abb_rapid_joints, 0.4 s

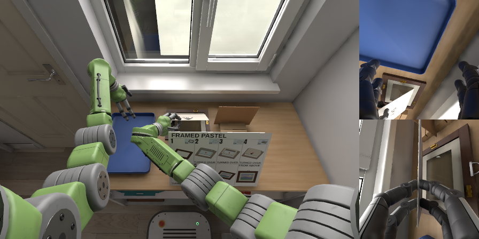R joints -46 12 37 32 -30 -97 -82, 580 18 135, 66 -53 -53, -65 -5 -76, 0, tips 18 -6 145, 18 6 145, -18 6 146, -18 -6 146. L joints 12 35 18 48 56 -124 -131, 645 267 169, 6 -20 -98, 96 27 0, 126, tips 18 74 147, 18 -74 147, -18 -74 147, -18 74 147. Torso joints 818. Base. Head 0 56. Camera 106 2 852, 55 0 -83, 0 -100 0
T_ROB_R: MoveAbsJ [-46.3,11.5,36.9,32.4,-29.5,-96.7,-81.7], vmax, fine, tool0;
T_ROB_R: g_MoveTo 0.0;
T_ROB_R: Set_thumb [18.4,-5.8,145.5];
T_ROB_R: Set_index [18.4,5.6,145.4];
T_ROB_R: Set_middle [-18.4,5.6,145.6];
T_ROB_R: Set_ring [-18.4,-5.8,145.7];
T_ROB_L: MoveAbsJ [12.3,35.2,18.0,47.9,55.5,-124.1,-130.9], vmax, fine, tool0;
T_ROB_L: g_MoveTo 126.1;
T_ROB_L: Set_thumb [18.4,74.0,146.6];
T_ROB_L: Set_index [18.4,-74.1,146.5];
T_ROB_L: Set_middle [-18.4,-74.1,146.5];
T_ROB_L: Set_ring [-18.4,74.1,146.5];
Set_torso [817.5];
Set_base [0.0,0.0,0.0];
Set_head [0.0,56.2];

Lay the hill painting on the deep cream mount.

T_ROB_R: MoveAbsJ [-45.9,12.9,35.4,31.4,-30.8,-95.5,-81.2], vmax, fine, tool0;
T_ROB_R: g_MoveTo 0.2;
T_ROB_R: Set_thumb [18.4,17.9,131.5];
T_ROB_R: Set_index [18.4,-27.7,121.8];
T_ROB_R: Set_middle [-18.4,-28.6,121.9];
T_ROB_R: Set_ring [-18.4,27.4,122.1];
Set_base [0.1,0.0,0.0];
